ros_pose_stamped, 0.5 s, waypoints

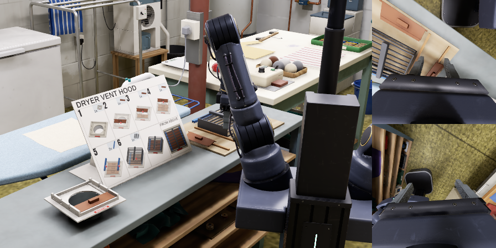R 432 -305 1115, 0 0 -100, 0 -100 0, 110. L 316 305 957, 0 1 -100, -100 7 0, 52. Base. Camera -1488 173 1690, 91 15 -38, 17 -99 2
right_pose: {position: {x: 0.4319, y: -0.3048, z: 1.1146}, orientation: {x: 1.000, y: 0.000, z: 0.000, w: 0.000}}
right_gripper: {position: 0.1100}
left_pose: {position: {x: 0.3157, y: 0.3048, z: 0.9569}, orientation: {x: -0.681, y: 0.732, z: 0.005, w: 0.004}}
left_gripper: {position: 0.0519}
base: {forward: 0.0000, left: 0.0000, turn_left: 0.000}

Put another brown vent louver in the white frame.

right_pose: {position: {x: 0.4318, y: -0.3051, z: 1.1146}, orientation: {x: 1.000, y: 0.000, z: 0.000, w: 0.000}}
left_pose: {position: {x: 0.4063, y: 0.2199, z: 0.9432}, orientation: {x: -0.495, y: 0.869, z: -0.001, w: 0.003}}
base: {forward: 0.0000, left: 0.0001, turn_left: 0.000}
